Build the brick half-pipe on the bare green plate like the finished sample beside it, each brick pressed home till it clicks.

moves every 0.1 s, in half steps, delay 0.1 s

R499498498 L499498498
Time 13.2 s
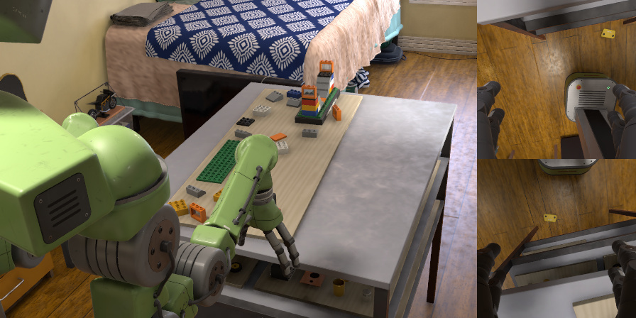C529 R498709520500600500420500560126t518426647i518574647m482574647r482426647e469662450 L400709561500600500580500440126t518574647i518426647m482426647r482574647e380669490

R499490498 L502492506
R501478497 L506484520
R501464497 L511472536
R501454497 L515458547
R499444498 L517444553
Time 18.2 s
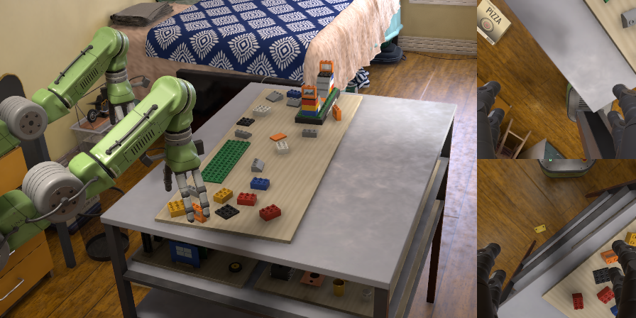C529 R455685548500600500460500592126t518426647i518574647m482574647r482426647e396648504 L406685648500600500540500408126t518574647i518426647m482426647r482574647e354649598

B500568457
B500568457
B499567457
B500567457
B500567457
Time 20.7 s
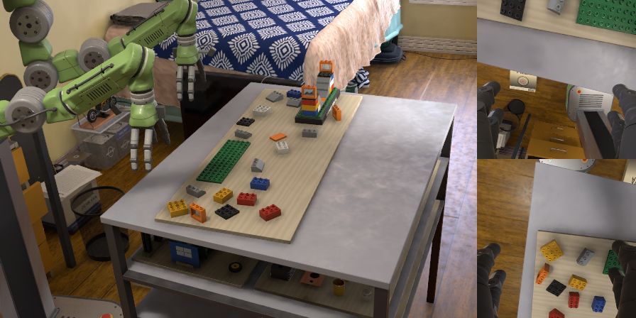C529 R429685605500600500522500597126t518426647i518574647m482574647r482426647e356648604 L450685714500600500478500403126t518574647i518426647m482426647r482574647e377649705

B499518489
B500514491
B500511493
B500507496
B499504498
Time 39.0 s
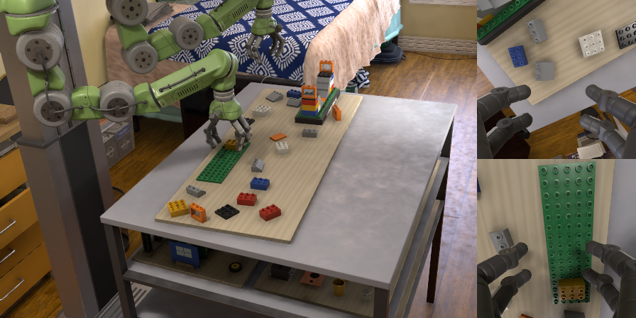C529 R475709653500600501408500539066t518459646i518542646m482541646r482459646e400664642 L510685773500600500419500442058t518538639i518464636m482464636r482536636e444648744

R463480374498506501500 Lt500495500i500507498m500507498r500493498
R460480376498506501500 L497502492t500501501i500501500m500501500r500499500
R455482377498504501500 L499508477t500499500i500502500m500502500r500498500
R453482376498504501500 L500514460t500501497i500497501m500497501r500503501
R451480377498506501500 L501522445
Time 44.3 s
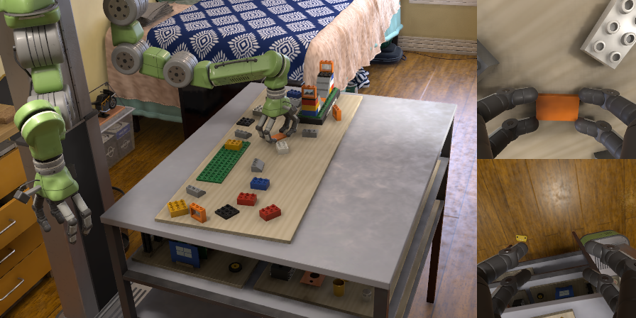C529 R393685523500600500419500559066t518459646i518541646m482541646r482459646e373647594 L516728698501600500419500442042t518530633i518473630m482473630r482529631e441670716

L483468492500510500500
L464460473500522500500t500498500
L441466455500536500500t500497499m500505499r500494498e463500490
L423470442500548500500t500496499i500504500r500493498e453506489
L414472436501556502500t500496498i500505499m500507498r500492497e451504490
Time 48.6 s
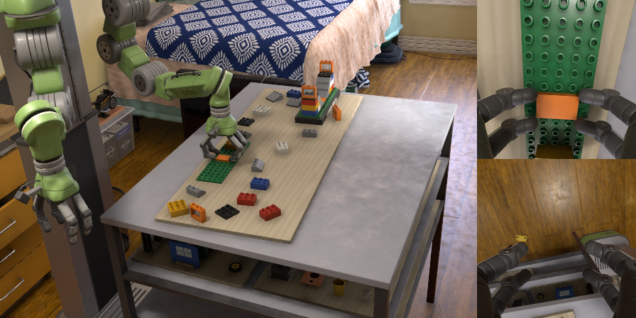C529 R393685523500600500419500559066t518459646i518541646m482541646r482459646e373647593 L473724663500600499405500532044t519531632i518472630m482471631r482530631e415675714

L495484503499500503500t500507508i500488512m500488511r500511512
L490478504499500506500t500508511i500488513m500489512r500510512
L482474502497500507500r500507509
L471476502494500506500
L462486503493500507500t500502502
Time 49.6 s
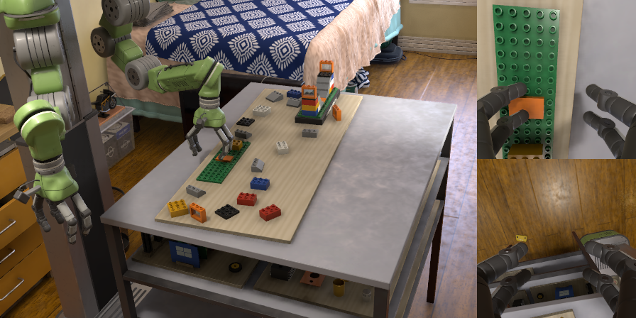C529 R393685523500600500419500559066t518459646i518541646m482541646r482459646e373647593 L461719663491599491406494532068t519542644i518458644m482458644r482542644e410671719

L498516504500500504500
L496516505502500506500
L494522506503500508500m500499501
L495528508502500511500
L494532509503500512500
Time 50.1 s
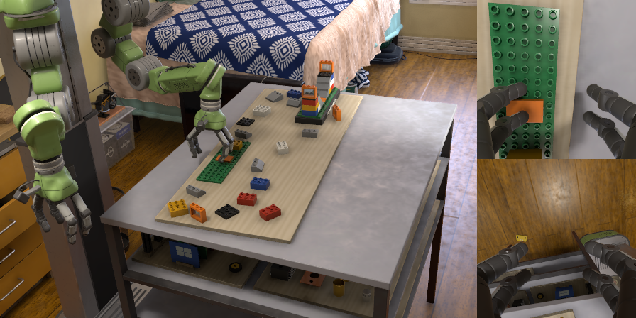C529 R392685523500600500419500559066t518459646i518541646m482541646r482459646e373647593 L462721663489599492406492532068t519542644i518458644m482459641r482542644e411671718

L492536510503500512500m500499504
L492536510
Lm500498506
L490534511501500513500m500497507
hold
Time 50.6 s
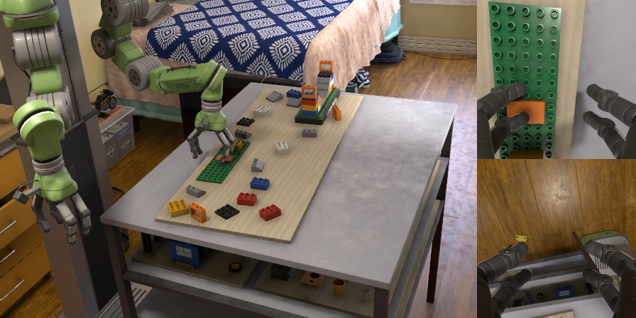C529 R392685523500600500419500559066t518459646i518541646m482541646r482459646e373647593 L462721663489599492406492533068t519542644i518458644m482460640r482542644e412671718

Lm500496508
L489532509502500511500t500499499i500501499m500496507r500499499
L491518508500500504500
L492502505500500500500
L495496503504500495500i500500499m500496504r500500499
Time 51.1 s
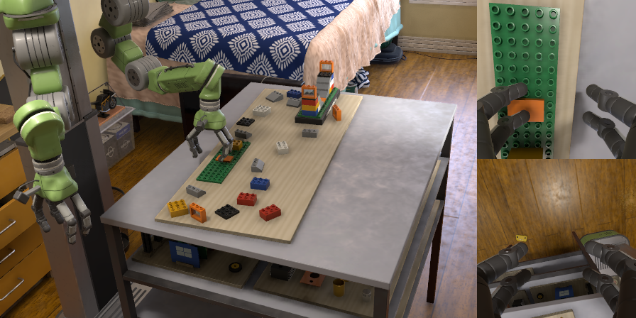C529 R393685523500600500419500559066t518459646i518541646m482541646r482459646e373647593 L461720663493599493406496533066t519541643i518459643m482459645r482541643e410672719

L496494500507498493500
L497488499509498492500m500497500
L496484500509500492500m500502497
Lm500503496
L497496502502500499500m500503496
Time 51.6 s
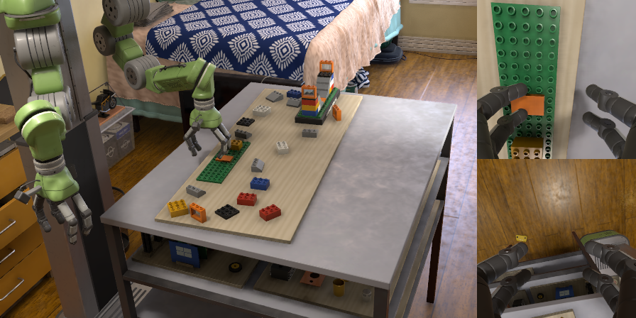C529 R393685523500600500419500559066t518459646i518541646m482541646r482459646e373647593 L461718663500600499405500532066t519541643i518459642m482458645r482541642e409671719

hold
hold
hold
hold
hold
L498502504
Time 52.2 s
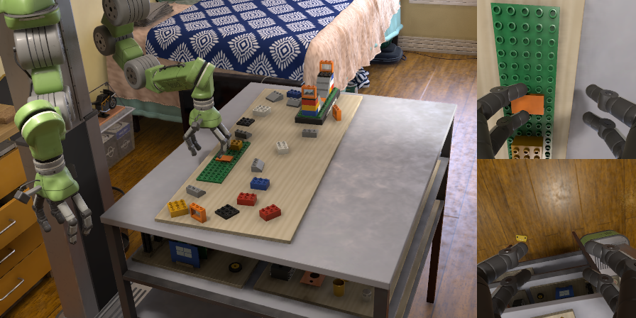C529 R393685523500600500419500559066t518459646i518541646m482541646r482459646e373647593 L461718663500600500405500532066t519541643i518459642m482459643r482541642e409670718

hold
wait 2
Lt500502501i500499501m500499501r500502501
Lt500507504i500491504m500491504r500509504
Lt500522505i500484505m500484505r500516505
Lt500527504i500473504m500473504r500526504
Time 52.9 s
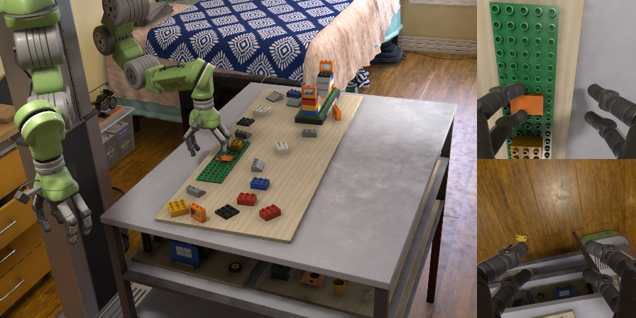C529 R393685523500600500419500559066t518459646i518541646m482541646r482459646e373647593 L461718663500600500405500532083t519550647i518451646m482451646r482549646e409671719

Lt500524501i500476501m500476501r500524501
Lt500511499m500484499
Lt500505499i500493499r500507499
Lt500503498m500498499
Lt500503499
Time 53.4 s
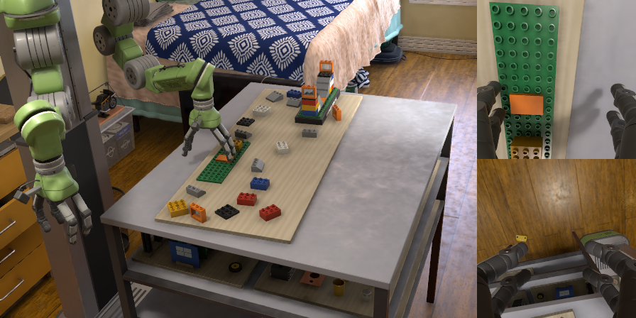C529 R393685523500600500419500559066t518459646i518541646m482541646r482459646e373647593 L461718663500600500405500532126t519573647i518426647m482427647r482574647e409671719

L510496508t500490500i500506500m500505500r500495500
L530492517t500486500i500512500m500511500r500489500
L551488529m500512500r500489500
L570482539500498500500t500492499i500510499m500511499r500490499
L584480546t500495500i500510500m500511500r500490500
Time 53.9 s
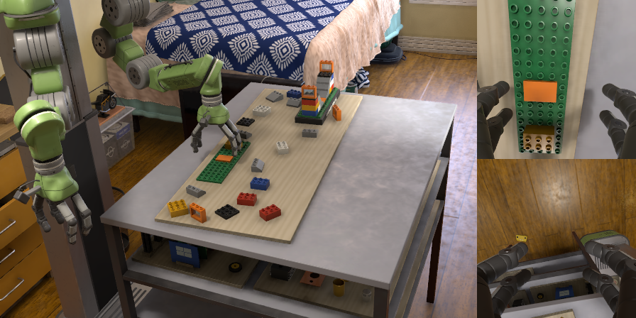C529 R393685523500600500419500559066t518459646i518541646m482541646r482459646e373647593 L471716668499600500405500531106t519560646i518438647m482439647r482562647e413669717

L597482552502498499500t500495500i500511500m500511500r500489500
L603488558502498499500t500495500i500511500m500512500r500488500
L606494559t500494500i500511500m500510500r500489500
L606498559501498497500t500493500i500504500m500505500r500496500
L607500558501496497500t500492500i500504500m500504500r500496500
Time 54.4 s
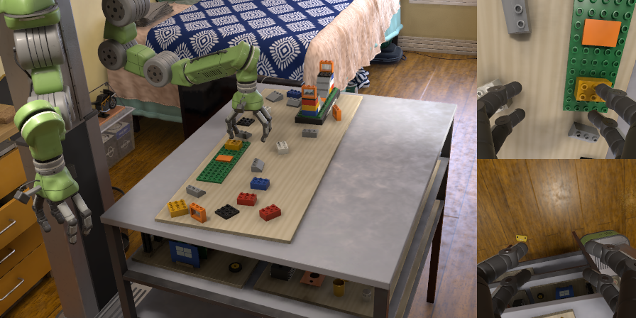C529 R393685523500600500419500559066t518459646i518541646m482541646r482459646e373647593 L499713682499600500405499530082t519551647i518453647m482454647r482547647e430667713

L607500558t500498500i500501500m500501500r500499500
L607500558501498497500i500508499m500508499r500492499
L607500558t500501500i500502500m500501500r500498500
L607498558501496497500
L598498554t500493500i500505500m500504500r500495500
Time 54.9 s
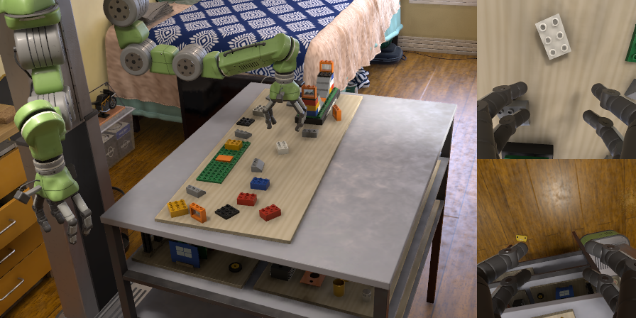C529 R393685523500600500419500559066t518459646i518541646m482541646r482459646e373647593 L528713697498600500404498527076t519548647i518457647m482458647r482543647e454661714

L587500547500498496500t500497500i500499500m500498500r500501500
L565506535t500498500i500502500m500502500r500498500
L540512522t500499500i500497500m500497500r500503500
L519514512t500499500
L507508503
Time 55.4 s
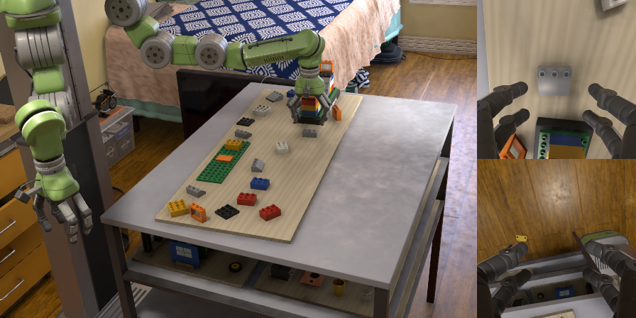C529 R393685523500600500419500559066t518459646i518541646m482541646r482459646e373647594 L543715705499600500403499526071t519544647i518457647m482458647r482542647e467656716

hold
hold
hold
hold
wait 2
L496498500
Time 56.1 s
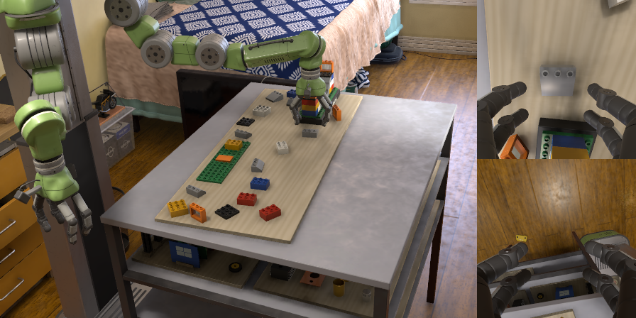C529 R393685523500600500419500559066t518459646i518541646m482541646r482459646e373647594 L543716705500600500404500526071t519544647i518457647m482457646r482543647e467657716

hold
L498498501
hold
L498502501t500497500i500503500m500503500r500497500
L497518502t500492500i500508500m500509500r500492500
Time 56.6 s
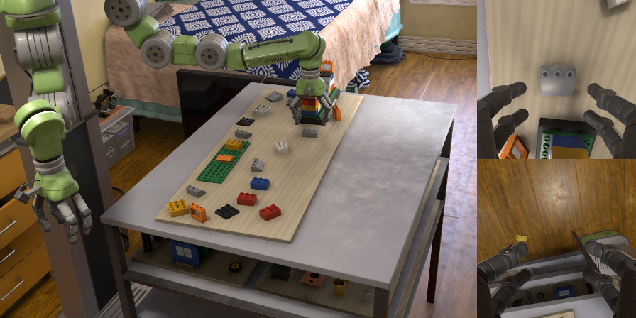C529 R393685523500600500419500559066t518459646i518541646m482541646r482459646e373647594 L543716704500600500403500526071t519543647i518457647m482457646r482543647e467657716

L497534502t500488500i500512500m500512500r500488500
L498532504t500488500i500512500m500512500r500488500
L499520503t500488500i500512500m500512500r500488500
L498506501500498500500t500488500i500512500m500512500r500488500
Lt500493498i500509498m500509498r500491498
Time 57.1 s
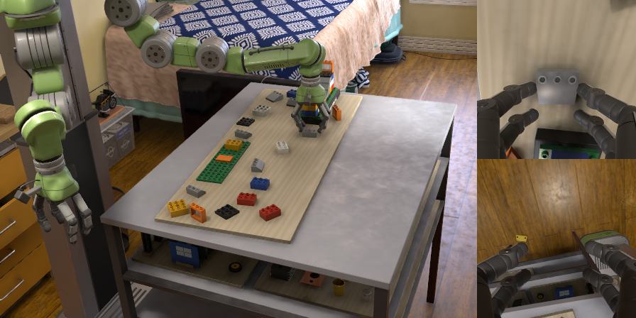C529 R393685523500600500419500559066t518459646i518541646m482541646r482459646e373647594 L543722705500600500403500526044t519530647i518470647m482474647r482527647e467659716

Lt500480493i500529489m500525490r500474490
Lt500468485i500546476m500539478r500461478
Lt500465483i500550472m500537477r500463477
Lt500460481i500553470m500526484r500474484
hold
hold
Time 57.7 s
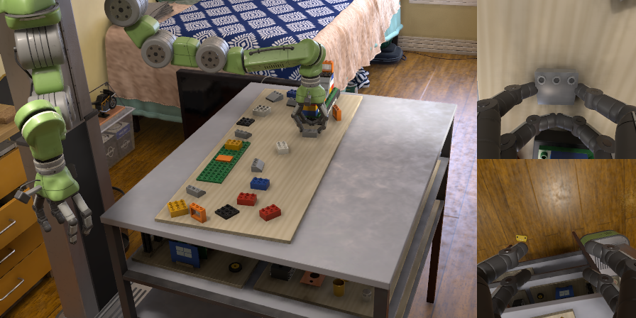C529 R393685523500600500419500559066t518459646i518541646m482541646r482459646e373647593 L543722704500600500403500526040t519527646i518471646m482495639r482505639e467659716

hold
L492478498
L480460491
L455462474500502500500
L430474457498504501500
L411478445498504501500
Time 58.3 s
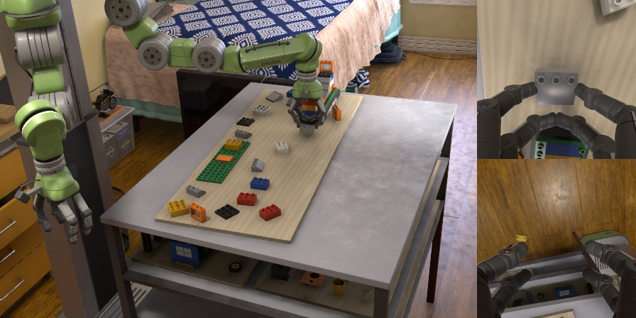C529 R393685523500600500419500559066t518459646i518541646m482541646r482459646e373647594 L537716700500600500404500526040t519527646i518471646m482495639r482505639e459660714

L399480438501504502500
L396488436501504502500
L397496435499504503500
L397500435499504503500
L397502435499504503500
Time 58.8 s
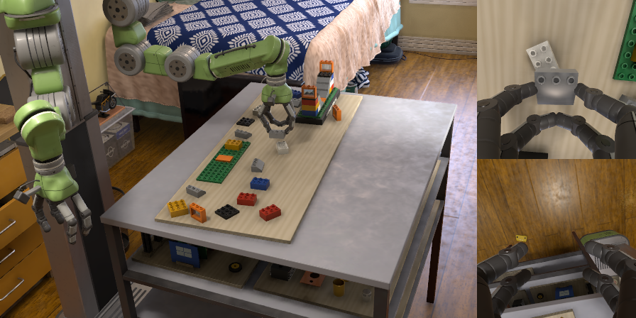C529 R393685523500600500419500559066t518459646i518541646m482541646r482459646e373647593 L511712684501600500405501530040t519527646i518471646m482495639r482505639e437664711

L396504436499504503500
L396504436
L396504436499504503500
L398504436
L414508446499502503500
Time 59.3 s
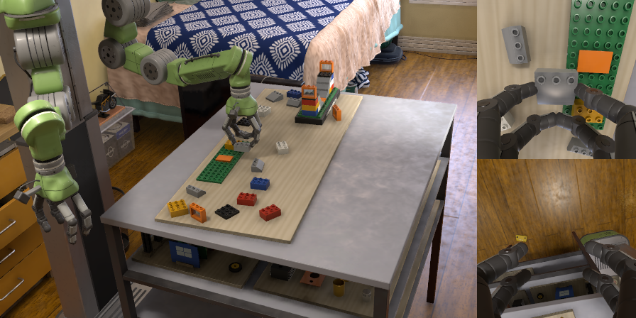C529 R393685523500600500419500559066t518459646i518541646m482541646r482459646e373647593 L483713666501600501406500533040t519527646i518471646m482495639r482505639e421664711

L431510458498502501500
L456514476
L478516488
L492512498
L497504502499502503500
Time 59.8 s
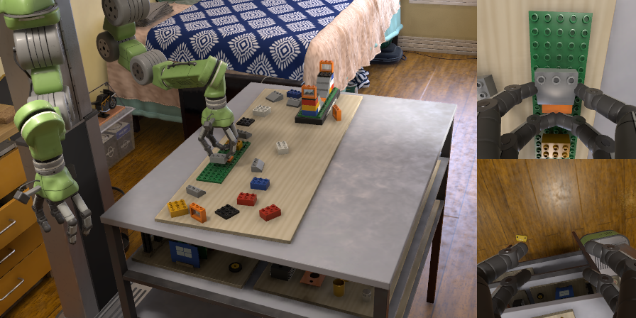C529 R393685523500600500419500559066t518459646i518541646m482541646r482459646e373647593 L471716658501600500406500534040t519527646i518471646m482495639r482505639e416665712

hold
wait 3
L499498503
hold
hold
hold
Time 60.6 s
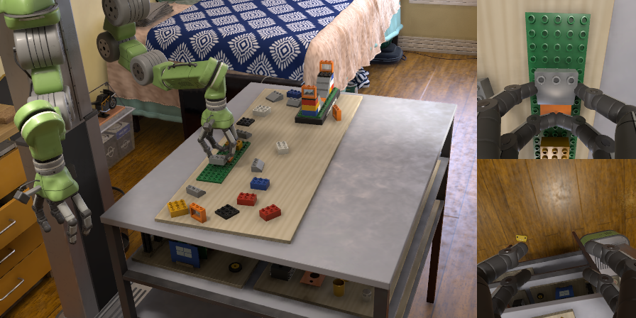C529 R393685523500600500419500559066t518459646i518541646m482541646r482459646e373647593 L470716658499600500406499535040t519527646i518471646m482495639r482505639e416665712

L499504503
L498510501
Re502498499 L498512501e500518500
L497512502
L499508503
L499504503
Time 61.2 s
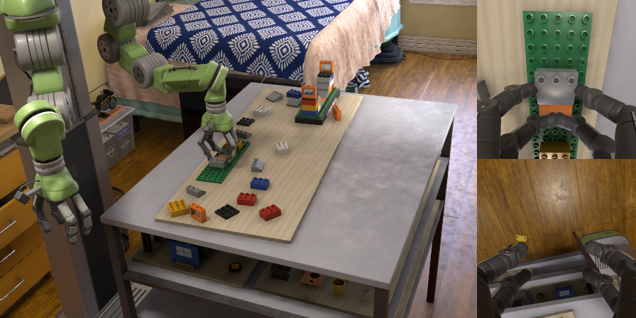C529 R393685523500600500419500559066t518459646i518541646m482541646r482459646e373647594 L470719658499600500406499535040t519527646i518471646m482495639r482505639e416668712

L499502503
L500502504
L500500504
L498500504
L498504504
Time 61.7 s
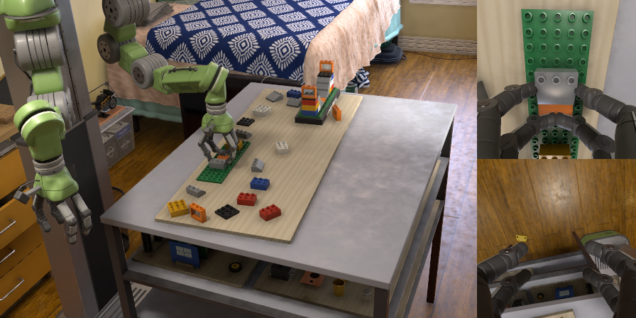C529 R393685523500600500419500559066t518459646i518541646m482541646r482459646e373647594 L470720658499600500406499535040t519527646i518471646m482495639r482505639e416668712

L498506501
L498512504
L498518504503500501500
L496524505506500501500
L496528505506500501500
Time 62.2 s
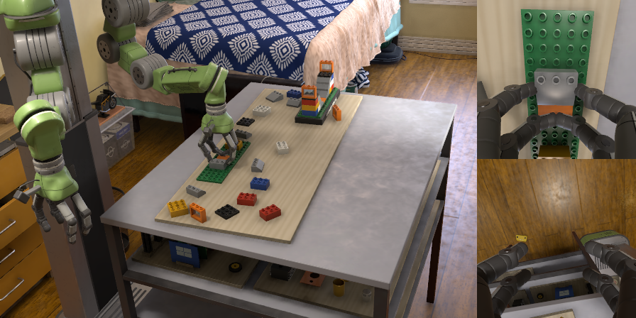C529 R393685523500600500419500559066t518459646i518541646m482541646r482459646e373647593 L470721658500600500406500535040t519527646i518471646m482495639r482505639e417668712

L494530506506500501500
L495534508507500503500
L495536508
hold
hold
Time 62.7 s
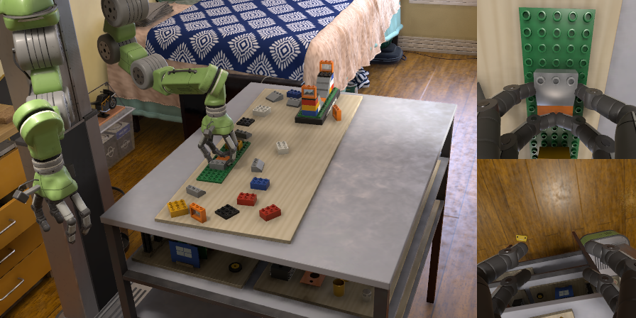C529 R392685523500600500419500559066t518459646i518541646m482541646r482459646e373647593 L470721658500600501406499535040t518526646i518471646m482495639r482505639e417668711

L497524507504500502500t500479493i500531490m500514493r500486493
L498514504503500501500t500499500i500501501m500501500r500499500
L499508503502500499500t500501500i500500501m500499500r500501500
L499502503500500500500t500501500i500499500
L499498503t500501500i500499500m500499499r500501499
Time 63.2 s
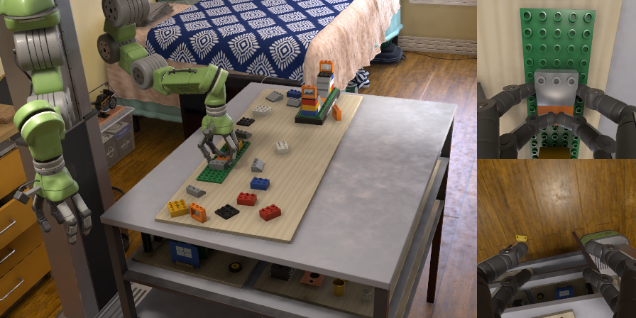C529 R393685523500600500419500559066t518459646i518541646m482541646r482459646e373647593 L470721658500600500406500535045t518530646i518469647m482493640r482507640e416668712

L499494503500502500500t500501500i500498500m500498500r500502500
L505480504500504500500t500508500i500492500m500484504r500516504
L515466509500510500500t500516500i500487500m500472506r500528506
L540466518499526498500t500516500i500486500m500469505r500531505
L565478528500540500500t500508500i500492500m500477503r500523503
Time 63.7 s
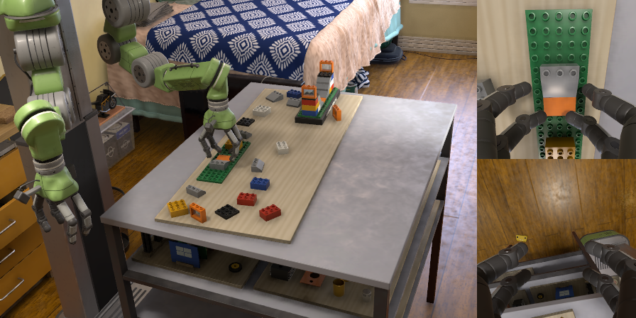C529 R393685523500600500419500559066t518459646i518541646m482541646r482459646e373647593 L475715659500600499410500544070t518544646i518458647m482470645r482530646e418666711

L585486534500552500500t500500501i500498500m500487501r500513501
L596488536500558500500i500501500
L599492537501560497500m500497500r500503500
L599498537501560497500i500501500
L597500538499562498500
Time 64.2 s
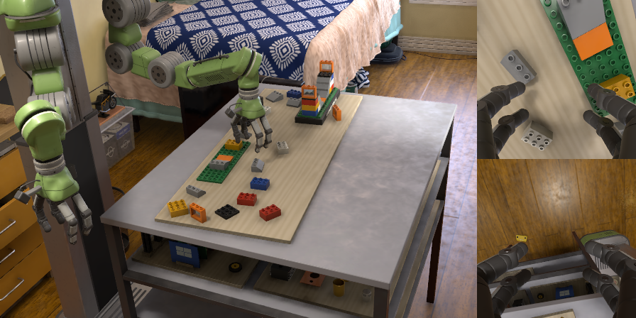C529 R393685523500600500419500559066t518459646i518541646m482541646r482459646e373647594 L500713668499600500444500583072t518544647i518456647m482457646r482543646e435666707

L596498539499560498500
L585500534501554497500
L572502528501544497500
L548510519501530497500
L527516513499518498500
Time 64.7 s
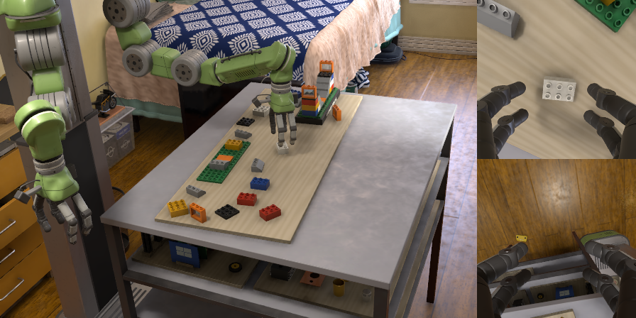C529 R393685523500600500419500559066t518459646i518541646m482541646r482459646e373647594 L521714675499600500485500599072t518544647i518456647m482457646r482543646e451664705

L509512506499508498500
L502502503
hold
hold
L497520499t500498499i500503500m500503500r500497500
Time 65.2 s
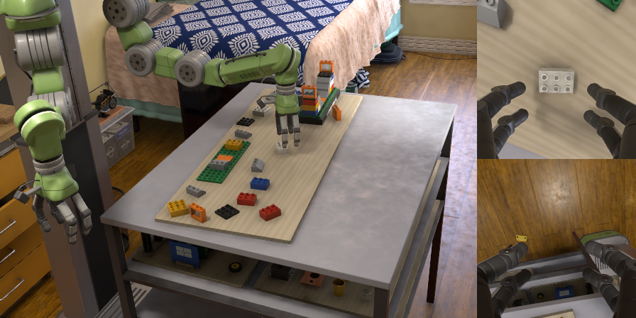C529 R393685523500600500419500559066t518459646i518541646m482541646r482459646e373647594 L522716676500600500488500599072t518544647i518456647m482457646r482543646e452665705

L496538500t500492499i500508500m500509500r500491500
L496534500502502499500t500488499i500512500m500512500r500488500
L498518501t500488500i500512500m500512500r500488500
L498506501499500498500t500489500i500512500m500512500r500488500
Lt500489500i500512500m500511500r500488500
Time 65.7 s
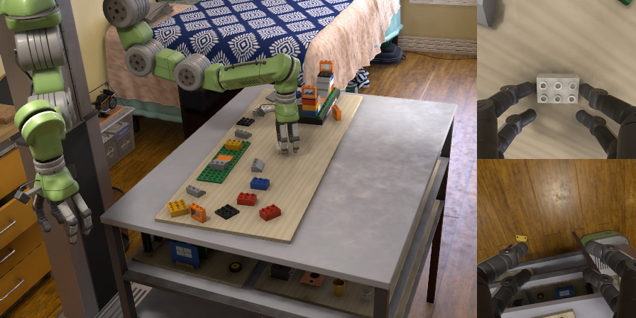C529 R393685523500600500419500559066t518459646i518541646m482541646r482459646e373647594 L522722675500600500489500599046t518530646i518469647m482470646r482530647e451669705

Lt500498499i500504499m500504499r500496499
Lt500485495i500524492m500520493r500480493
Lt500471488i500542480m500535482r500465482
L499498503t500464483i500549472m500541475r500459475
Li500548473m500527483r500473483
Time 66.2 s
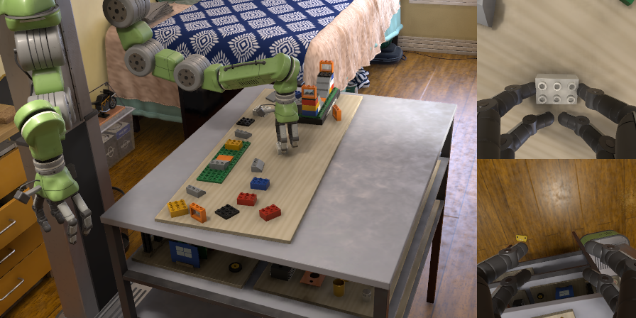C529 R393685523500600500419500559066t518459646i518541646m482541646r482459646e373647594 L522722675500600500489500599041t518528646i518471646m482495638r482505638e451669705

Lt500461482i500552471m500525486r500475485
Lm500524487
Lm500524486
L498496501
L493480500500506500500m500525484
L484464494500516500500
L464466480500534500500
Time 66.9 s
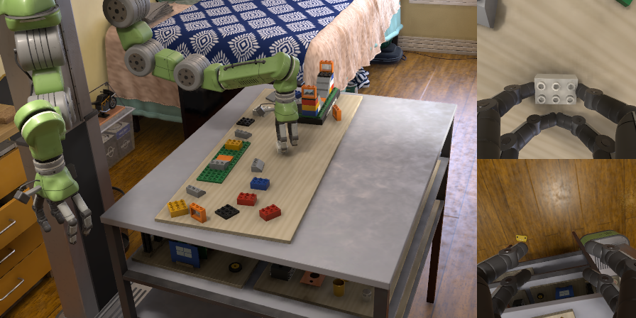C529 R393685523500600500419500559066t518459646i518541646m482541646r482459646e373647594 L521719675500600500492500600040t518527646i518471646m482495639r482505639e450667705

L442478468500554500500
L428486460500570500500
L422486455501580502500
L421486453501582502500
L420488451499582503500
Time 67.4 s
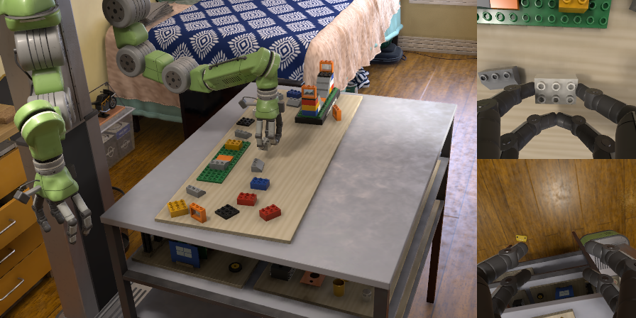C529 R393685523500600500419500559066t518459646i518541646m482541646r482459646e373647594 L504714665501600500548499588040t518527646i518471646m482495639r482505639e438670703

L418490452499582503500
L418490452499584503500e461500494
L418490452501584502500
L418492452500582500500
L418496452498582501500
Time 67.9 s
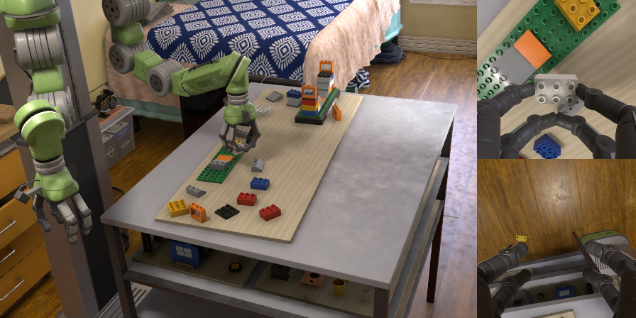C529 R393685523500600500419500559066t518459646i518541646m482541646r482459646e373647594 L483711652501600500595499530040t518527646i518471646m482495639r482505639e427672702

L422496455499580503500
L433500462501568502500
L447502469499552503500
L466510484498534501500
L481514493498518501500
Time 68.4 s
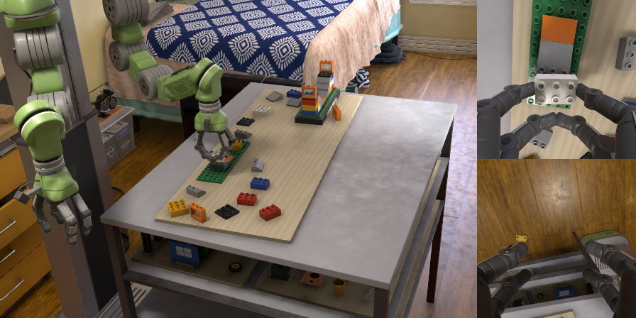C529 R393685523500600500419500559066t518459646i518541646m482541646r482459646e373647594 L465711641500600500595500470040t518527646i518471646m482495639r482505639e421674700

L493510500
hold
hold
L499500503500500500500
hold
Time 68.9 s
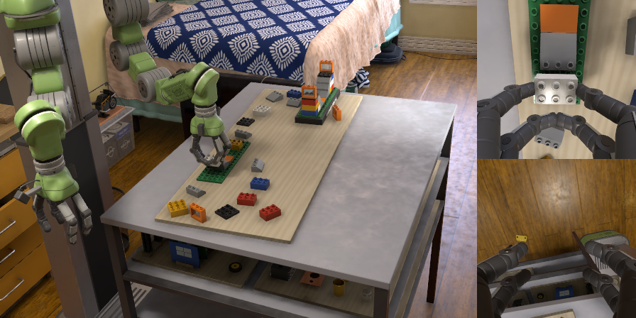C529 R393685523500600500419500559066t518459646i518541646m482541646r482459646e373647594 L464713641500600500594500465040t518527646i518471646m482495639r482505639e421675700

L501508502
L503516501
L502522503
L500522504e499508503
L500518504e499504503
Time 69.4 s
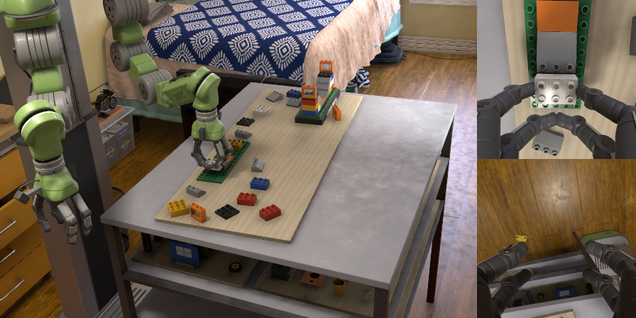C529 R393685523500600500419500559066t518459646i518541646m482541646r482459646e373647594 L465718640500600500594500465040t518527646i518471646m482495639r482505639e421677700

L498514504e499504503
L498510504e498504501
L499504503
L501502502
hold
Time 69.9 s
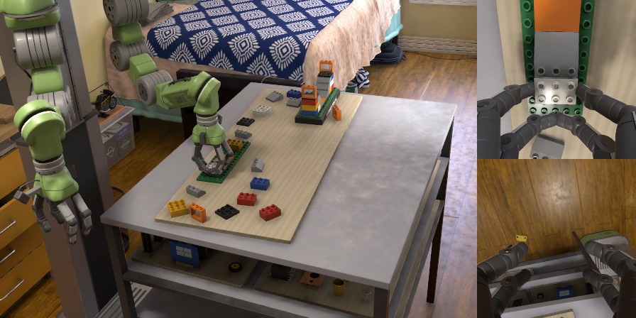C529 R393685523500600500419500559066t518459646i518541646m482541646r482459646e373647594 L465720641500600500594500465040t518527645i518470646m482495639r482505639e421678701

L499500503
L498502504
L498504504
L499506503
L498510504
L498516504
